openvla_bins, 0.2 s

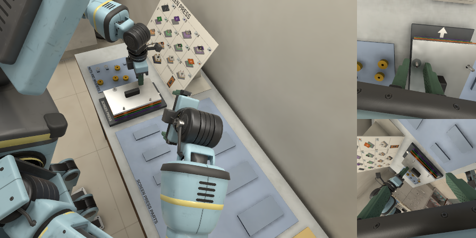R -20 -14 643, -30 -16 94, -26 96 8, 110. L -161 -165 939, -10 54 83, 33 81 -49, 28. Base. Camera 1631, 10 -54 -83

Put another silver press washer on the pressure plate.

128 128 128 128 128 128 254 127 118 117 127 131 133 65 128 128 128
